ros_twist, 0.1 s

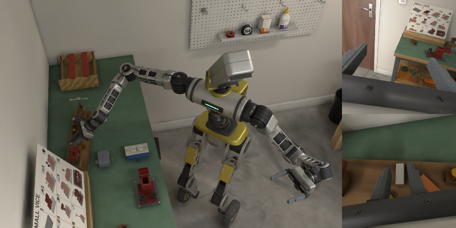R 496 -610 36, 62 -45 -64, -59 -81 0, 29. L 326 445 250, 82 -57 -7, -58 -81 -4, 110. Base. Camera 1241 494 1497, -59 -38 -71, -55 84 0

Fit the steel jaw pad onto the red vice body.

right_twist: {linear: {x: -0.004, y: 0.003, z: -0.019}, angular: {x: 0.00, y: 0.00, z: 0.00}}
right_gripper: {position: 0.029}
left_twist: {linear: {x: 0.000, y: 0.000, z: 0.000}, angular: {x: 0.00, y: 0.00, z: 0.00}}
left_gripper: {position: 0.110}
cmd_vel: {linear: {x: 0.000, y: 0.000}, angular: {z: 0.00}}
